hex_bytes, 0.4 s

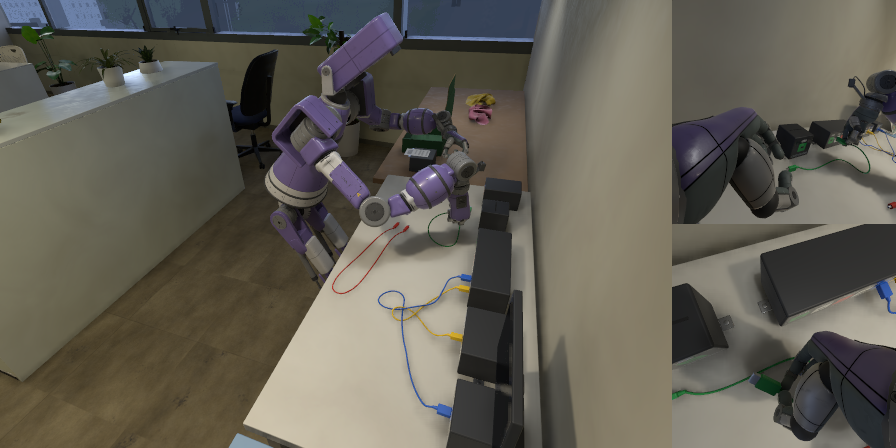R 361 734 1087, -9 74 67, 18 67 -72, 0, tips 17 37 107, 19 52 109, 7 45 65, -10 42 57. L 429 675 1397, -39 60 -70, -77 21 61, 9, tips 18 -30 106, 18 -64 108, 6 -44 74, -10 -40 66. Base. Camera 817, -3 57 82, 100 6 0

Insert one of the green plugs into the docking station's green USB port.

74293E7599A68DFB0CFFF800800800800800800800800800800800800800800800800800800E83800800800800800800800800800800800800800800800
